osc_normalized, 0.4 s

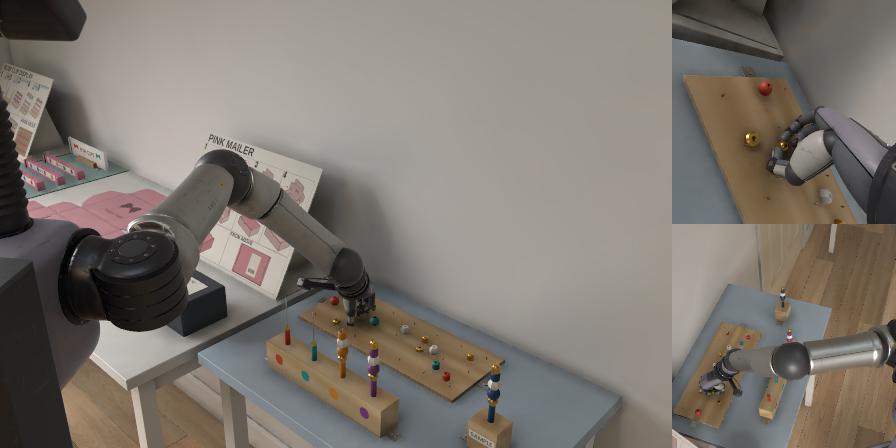R 563 -359 0, 0 0 -100, 98 -22 0, 4, tips 15 25 90, 15 47 91, 6 37 60, -8 34 54. Base. Camera -625 -527 764, 90 16 -41, 17 -99 -1

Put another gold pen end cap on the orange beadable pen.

[-0.188, -0.011, 0.274, 0.000, 0.000, 0.000, 1.00, 0.000, 0.000, 0.000, 0.000, 0.000, 0.000, 0.000, 0.000, -0.006, 0.000, 0.000, -0.006, 0.000, 0.000, 0.000]
